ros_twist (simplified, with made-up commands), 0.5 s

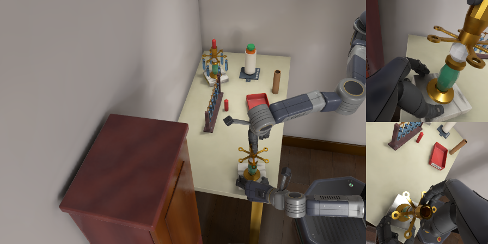R 537 46 206, 5 19 -98, -22 -96 -20, 27, tips 8 25 124, 25 65 125, 6 68 125, -10 43 56, -22 42 51. L 541 81 40, -3 -77 -64, -99 12 -9, 73, tips 21 -4 125, 24 -92 126, 9 -92 125, -10 -40 65, -21 -40 58. Base. Camera 724 829 1215, 5 -68 -73, -99 5 -11

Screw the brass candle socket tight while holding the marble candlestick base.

right_twist: {linear: {x: -0.001, y: 0.000, z: 0.000}, angular: {x: 0.00, y: 0.00, z: 0.00}}
right_gripper: {position: 0.069}
right_thumb: {thumb_x: 0.009, thumb_y: -0.043, thumb_z: 0.000}
right_index: {index_x: -0.002, index_y: 0.049, index_z: 0.001}
right_middle: {middle_x: 0.000, middle_y: 0.044, middle_z: 0.000}
right_ring: {ring_x: 0.001, ring_y: -0.003, ring_z: 0.010}
right_little: {little_x: 0.000, little_y: -0.002, little_z: 0.008}
left_twist: {linear: {x: 0.000, y: 0.000, z: 0.000}, angular: {x: 0.00, y: 0.00, z: 0.00}}
left_gripper: {position: 0.075}
left_thumb: {thumb_x: 0.000, thumb_y: 0.000, thumb_z: 0.000}
left_index: {index_x: 0.000, index_y: 0.000, index_z: 0.000}
left_middle: {middle_x: 0.000, middle_y: 0.000, middle_z: 0.000}
left_ring: {ring_x: 0.000, ring_y: 0.000, ring_z: 0.000}
left_little: {little_x: 0.000, little_y: 0.000, little_z: 0.000}
cmd_vel: {linear: {x: 0.000, y: 0.000}, angular: {z: 0.000}}
